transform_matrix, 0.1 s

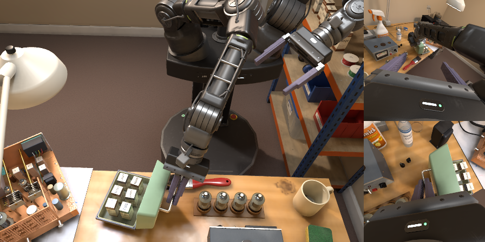R 671 -172 115, 41 -29 -86, -23 -95 21, 7. L 412 90 350, 42 -78 -46, -83 -53 14, 110. Camera 1008 -142 853, -64 -2 -77, -3 100 1
right matrix: 0.882 -0.229 0.413 0.671 -0.109 -0.950 -0.293 -0.172 0.459 0.213 -0.862 0.115; gripper: 0.007
left matrix: 0.353 -0.835 0.423 0.412 -0.324 -0.533 -0.781 0.090 0.878 0.138 -0.459 0.350; gripper: 0.110

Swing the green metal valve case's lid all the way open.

right matrix: 0.883 -0.226 0.412 0.671 -0.110 -0.951 -0.288 -0.172 0.457 0.209 -0.865 0.114; gripper: 0.022
left matrix: 0.352 -0.835 0.423 0.412 -0.325 -0.533 -0.781 0.090 0.878 0.137 -0.459 0.350
